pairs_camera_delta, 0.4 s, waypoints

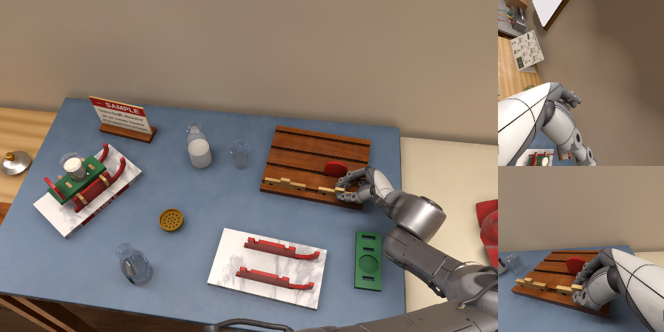R 229 62 1093, -65 26 71, 23 -82 51, 9, tips 16 38 135, 25 63 136, 7 64 135, -11 44 71. L -664 -172 562, 74 -48 47, 65 33 -68, 104, tips 9 10 133, 25 -112 135, 6 -113 135, -11 -113 131. Camera 996, -5 -55 -83

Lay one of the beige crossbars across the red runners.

R: position x=+0 y=-1 z=-2 rotation rx=+0.0 ry=+0.1 rz=+0.0 grip=-9 thumb thumb_x=+0 thumb_y=+1 thumb_z=-1 index index_x=+0 index_y=-3 index_z=-1 middle middle_x=+0 middle_y=-8 middle_z=+0 ring ring_x=+0 ring_y=+0 ring_z=+0 | L: position x=+0 y=+0 z=+0 rotation rx=+0.1 ry=+0.0 rz=+0.0
